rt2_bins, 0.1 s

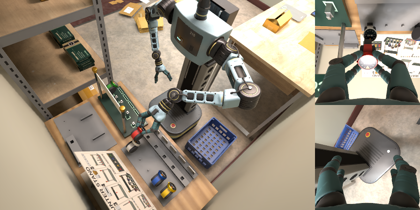R 63 -168 562, 6 61 -79, 63 -64 -45, 112, tips 19 -66 131, 19 66 131, -19 66 131, -19 -66 131. L 603 253 1013, 81 0 -59, 0 100 0, 19, tips 19 18 129, 19 -17 130, -19 -22 131, -19 23 131. Base. Camera 860 562 1880, -39 -36 -85, -78 62 9

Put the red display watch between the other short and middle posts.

0 128 128 128 128 128 128 0 128 128 128 128 128 128 128 128 128 128 128 128 120 113 123 128 128 128 247 128 128 128 128 128 128 128 128 128 128 128 128 128 128 128
